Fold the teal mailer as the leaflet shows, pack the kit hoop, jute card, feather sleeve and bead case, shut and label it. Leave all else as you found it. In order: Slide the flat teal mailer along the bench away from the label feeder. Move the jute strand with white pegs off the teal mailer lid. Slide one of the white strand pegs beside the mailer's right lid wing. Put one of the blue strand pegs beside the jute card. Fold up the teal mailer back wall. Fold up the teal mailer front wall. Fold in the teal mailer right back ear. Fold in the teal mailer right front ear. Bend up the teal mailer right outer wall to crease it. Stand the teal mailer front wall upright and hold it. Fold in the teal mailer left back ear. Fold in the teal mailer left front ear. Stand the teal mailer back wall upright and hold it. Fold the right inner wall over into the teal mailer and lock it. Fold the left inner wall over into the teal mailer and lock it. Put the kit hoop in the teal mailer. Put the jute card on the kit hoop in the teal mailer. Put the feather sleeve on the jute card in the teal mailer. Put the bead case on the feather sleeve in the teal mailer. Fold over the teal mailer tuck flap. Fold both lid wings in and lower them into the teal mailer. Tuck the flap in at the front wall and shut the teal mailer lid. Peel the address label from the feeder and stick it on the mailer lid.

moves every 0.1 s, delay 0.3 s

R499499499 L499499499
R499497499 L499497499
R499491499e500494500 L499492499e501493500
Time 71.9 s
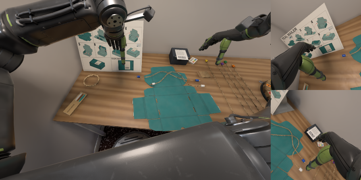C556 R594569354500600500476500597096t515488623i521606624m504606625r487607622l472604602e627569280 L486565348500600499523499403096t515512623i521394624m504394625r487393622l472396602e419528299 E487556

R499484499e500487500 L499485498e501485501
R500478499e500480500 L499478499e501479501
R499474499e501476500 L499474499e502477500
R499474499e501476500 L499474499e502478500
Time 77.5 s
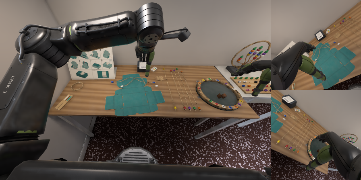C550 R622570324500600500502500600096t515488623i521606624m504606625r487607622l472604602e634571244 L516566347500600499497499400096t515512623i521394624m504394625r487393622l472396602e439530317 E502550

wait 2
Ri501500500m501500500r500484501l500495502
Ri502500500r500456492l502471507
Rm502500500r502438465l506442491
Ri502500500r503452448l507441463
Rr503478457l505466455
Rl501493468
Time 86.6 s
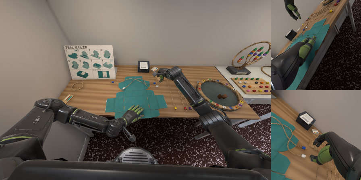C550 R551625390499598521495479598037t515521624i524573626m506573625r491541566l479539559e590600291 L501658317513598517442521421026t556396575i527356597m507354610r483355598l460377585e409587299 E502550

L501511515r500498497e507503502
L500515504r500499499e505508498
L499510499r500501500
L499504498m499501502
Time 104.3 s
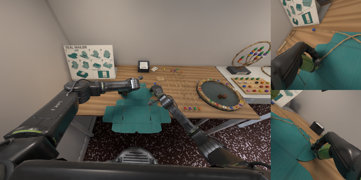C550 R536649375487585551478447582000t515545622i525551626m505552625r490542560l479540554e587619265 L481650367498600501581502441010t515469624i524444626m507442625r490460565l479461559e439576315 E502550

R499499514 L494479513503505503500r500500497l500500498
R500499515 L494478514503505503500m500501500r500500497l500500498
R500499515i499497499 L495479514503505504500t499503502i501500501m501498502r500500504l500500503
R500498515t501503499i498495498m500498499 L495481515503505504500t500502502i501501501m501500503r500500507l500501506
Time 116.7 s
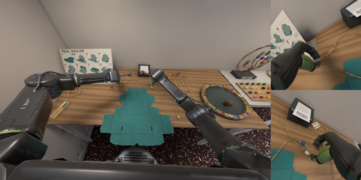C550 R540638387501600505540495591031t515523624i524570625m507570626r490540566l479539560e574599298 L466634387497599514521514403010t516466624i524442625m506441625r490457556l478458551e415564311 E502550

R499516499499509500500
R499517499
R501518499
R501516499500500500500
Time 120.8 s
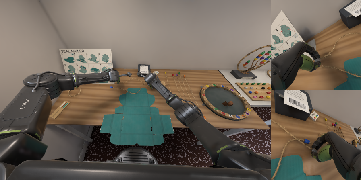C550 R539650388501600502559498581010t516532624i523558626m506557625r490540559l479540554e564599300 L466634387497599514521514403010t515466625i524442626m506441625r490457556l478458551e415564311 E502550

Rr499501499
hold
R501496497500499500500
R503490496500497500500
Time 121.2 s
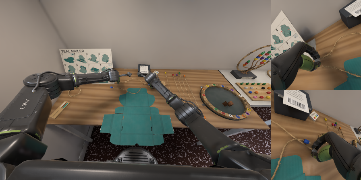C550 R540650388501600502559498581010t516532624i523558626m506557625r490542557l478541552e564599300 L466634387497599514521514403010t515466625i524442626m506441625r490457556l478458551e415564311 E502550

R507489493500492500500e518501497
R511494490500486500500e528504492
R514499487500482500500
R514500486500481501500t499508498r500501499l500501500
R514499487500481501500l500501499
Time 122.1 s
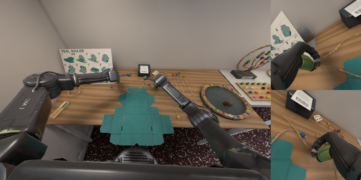C550 R547647381500600502526498597010t515532624i523557626m506557625r490543556l478542551e585602291 L466634387497599514521514403010t515466625i524442626m506441625r490457556l478458551e414564311 E502550

R507507494499491500500
R503508497500496501500
R500505498
hold
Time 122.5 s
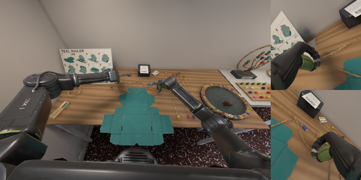C550 R552647377500600502503498600010t515532624i523557626m506557625r490543556l478542551e593602287 L466634387497599514521514403010t515466625i524442626m506441625r490457556l478458551e414564311 E502550

hold
hold
hold
hold
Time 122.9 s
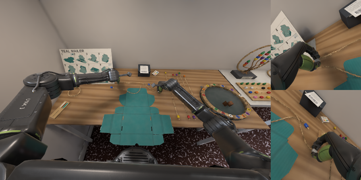C550 R553649376499600502500498600010t515532624i523557626m506557625r490543556l478542551e594602286 L466634387497599514521514403010t515466625i524442626m506441625r490457556l478458551e414564311 E502550

R499499499
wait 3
Rt500504499i500498499m500497499
Rt500501500i500499500m500499500
Rt500498500i500502500m500502500
Rt500496500i500505500m500505500
Rt500490500i501513500m500513500r500499502l500499501
Ri500511500m500512500r500497503l501497503
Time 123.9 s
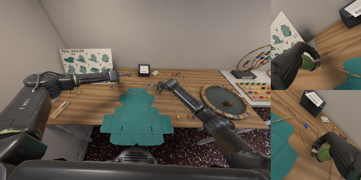C550 R552649376499600502500498600011t515531625i524557625m506557626r490543556l478542551e594602286 L466634387497599514521514403010t515466625i524442626m506441625r490457556l478458551e414564311 E502550

Rt500496500m500508500r500498506l500499504
Rm500502500r500499504l500499503
Rr500500503l500501504
Rr500500502l501499504
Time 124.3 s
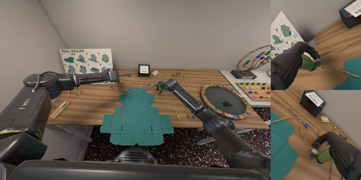C550 R552650376499600502500498600032t514522625i524569626m506569626r490540558l478540553e594602286 L466634387497599514521514403010t515466625i524442626m506441625r490457556l478458551e415564311 E502550

R500493499r500500502l501499504
R500482499r500500502
R496476504500502499500r500500502
R490480511501505499500r500500502
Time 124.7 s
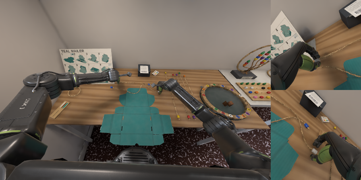C550 R552649376499600502500498600032t515523625i523570625m506570626r490540563l478540558e594602286 L466634387497599514521514403010t515466625i524442626m506441625r490457556l478458551e415564311 E502550

R483487518501508500500r500500502
R479494523501510500500
R477497525501511500500
R477499525502511499500e462490523
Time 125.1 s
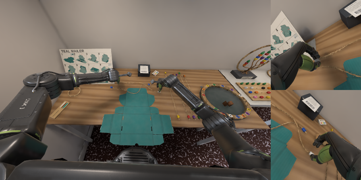C550 R550642379500600502503498600032t515523625i523570625m506570626r490540565l479539559e592600289 L466634387497599514521514403010t515466625i524442626m506441625r490457556l478458551e414564311 E502550

R477498525502511499500e460486523
R477498525502512500500e457483522
R482499519502509500500
R491499508
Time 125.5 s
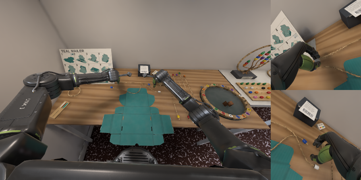C550 R540641391501600504521496598032t515523625i523570625m506570626r490540566l479539559e574596300 L466634387497599514521514403010t515466625i524442626m506441625r490457556l478458551e415564311 E502550

hold
R502498498500500500500
hold
hold
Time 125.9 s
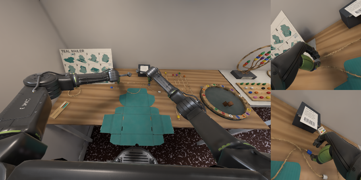C550 R534641397502600505530495595032t515523625i523570625m506570626r490540566l479539559e565593304 L466635387497599514521514403010t515466625i524442626m506441625r490457556l478458551e415564311 E502550

hold
R500506500499501501500t500502500i500499500m500499500 L503508494498497499500
R500513501497502501500t501507499i500497500m500497499r500500499 L506516489496494499500
R500515501t500502500i500499500m500499500r500501500 L507520487496494499500e511509503
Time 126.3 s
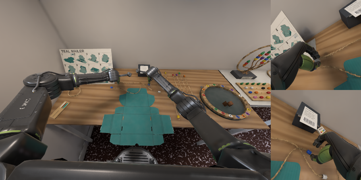C550 R534641397502600505530495595032t515523625i523570625m506570626r490540566l479539559e565593304 L466635387497599514521514403010t515466625i524442626m506441625r490457556l478458551e415564311 E502550

R500514500i500499500m500499500 L506518487496494499500
R501513499500500500500 L505515486497495499500
R501511498t500499500 L506512485497496499500
R501506498r500499500 L506510484
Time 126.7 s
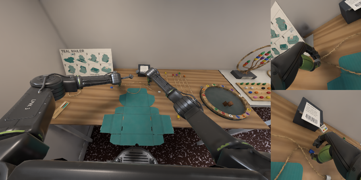C550 R534647398501600502532498595027t515527624i523568625m506568625r490541566l479539559e561592305 L468642382498600508529508405010t515466625i524442626m506441625r490457556l478458551e418567311 E502550

R501502498 L506510485498498499500t501487496i499506498m499504498
L503511490497499499500
L502510495
L501507498499500500500
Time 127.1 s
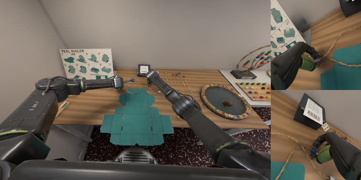C550 R534650398501600502532498595027t515526624i523568625m506568625r490540566l479539559e560592305 L470647377499600505533505406010t515466625i524442626m506441625r490457556l478458551e419570311 E502550

hold
hold
R501500498
R501498498t501500500
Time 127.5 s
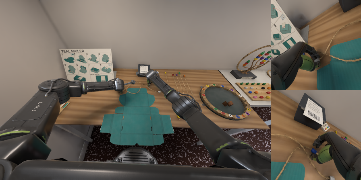C550 R534650398501600502532498595027t515526624i523568625m506568625r490540566l479539559e560592305 L471651375499600502534502406009t515466625i524442626m506441625r490457556l478458551e420572311 E502550

R501497499t501499500
hold
Rt500504500i500495500m500495500
hold
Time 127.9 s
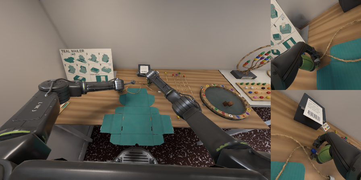C550 R534650398501600502532498595027t515526624i523568625m506568625r490540566l479539559e560592305 L471651375499600502534502406009t515466625i524442626m506441625r490457556l478458551e420572311 E502550

Ri500495500m500495500
Rt500504500i500494500m500495500
Rt500504500i500495500m500495500
Ri500494500m500495500
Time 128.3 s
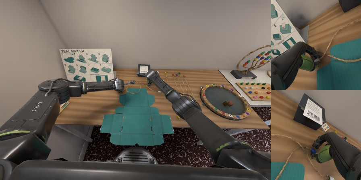C550 R534650398501600502532498595019t515529624i523563626m506563625r490540566l479539559e560592305 L471651375499600502534502406010t515466625i524442626m506441625r490457556l478458551e420572311 E502550

Ri500494500m500495500
Rt500503499i500498499m500499499
Rt500508498i499497498m500498498r500501498l500500499
Rt501513496i499497497m500497497r500500497l501500497
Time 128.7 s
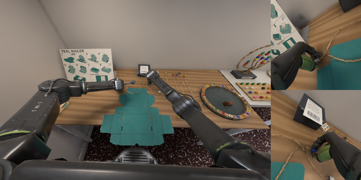C550 R534650398501600502532498595012t515531625i524558626m506558626r490540566l479539559e560592305 L471651375499600502534502406010t515466625i524442626m506441625r490457556l478458551e420572311 E502550

Ri499495498m500495498
Rr500500497l501501497
Ri499494498r500500497l501500497
hold
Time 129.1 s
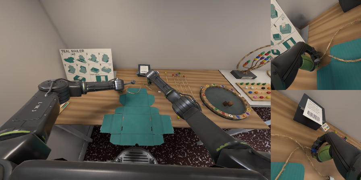C550 R534650398501600502532498595010t515533624i524558625m506559625r490540564l479539558e560592305 L471651375499600502534502406010t515466625i524442626m506441625r490457556l478458551e420572311 E502550

Rr500500497l500500498
hold
Rr500501497l500501498
hold
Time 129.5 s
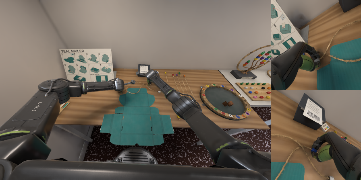C550 R534650398501600502532498595010t515533624i524558625m507559625r490540560l479539554e560592305 L471651375499600502534502406010t515466625i524442626m506441625r490457556l478458551e420572311 E502550

R501498498
Rr499501498l500501499
hold
hold
R502493499m499494498r500502499l500501499
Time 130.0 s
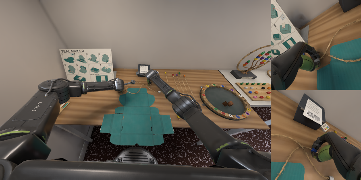C550 R534650398501600502532498595010t515533624i524558625m507559625r490541557l479541552e560592305 L471651375499600502534502406010t515466625i524442626m506441625r490457556l478458551e420572311 E502550

R505488499500498500500
R511488501501494500500
R516493502502490500500
R519496502502489500500
R519497502502489500500
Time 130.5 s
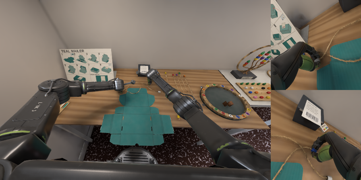C550 R535647398501600502531498595010t515533624i524558625m506558625r490543556l478542551e562592305 L471651375500600502534502406010t515466625i524442626m506441625r490457556l478458551e420572311 E502550

R519497501502491500500
R518497499501492500500
R516498498501493500500
R516498498501493500500
